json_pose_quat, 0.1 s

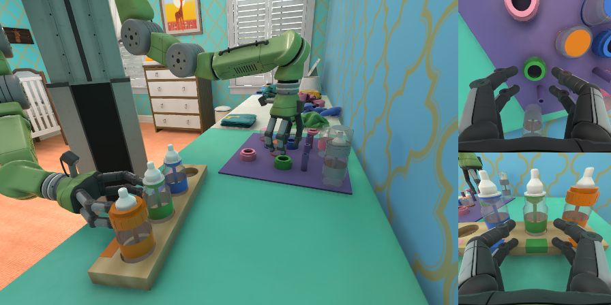R 498 106 59, 51 85 -14, 86 -51 0, 61, tips 18 -38 146, 18 39 146, -18 39 146, -18 -38 146. L 435 526 78, 0 0 -100, -39 92 0, 53, tips 19 35 146, 18 -35 147, -18 -35 147, -18 35 147. Base. Camera 925 160 322, -85 33 -40, 38 92 -5
{"right": {"position": [0.498, 0.106, 0.059], "rotation": [0.323, -0.657, -0.374, -0.569], "gripper": 0.061, "thumb": [0.018, -0.038, 0.146], "index": [0.018, 0.039, 0.146], "middle": [-0.018, 0.039, 0.146], "ring": [-0.018, -0.038, 0.146]}, "left": {"position": [0.435, 0.526, 0.078], "rotation": [0.001, -0.199, 0.980, 0.000], "gripper": 0.053, "thumb": [0.019, 0.035, 0.146], "index": [0.018, -0.035, 0.147], "middle": [-0.018, -0.035, 0.147], "ring": [-0.018, 0.035, 0.147]}, "base": [0.000, 0.000, 0.000]}

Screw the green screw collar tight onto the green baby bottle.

{"right": {"gripper": 0.062, "thumb": [0.019, -0.038, 0.146], "index": [0.018, 0.040, 0.146], "middle": [-0.018, 0.040, 0.146], "ring": [-0.018, -0.039, 0.146]}, "left": {"position": [0.435, 0.527, 0.072], "thumb": [0.018, 0.035, 0.146], "middle": [-0.018, -0.036, 0.147]}}
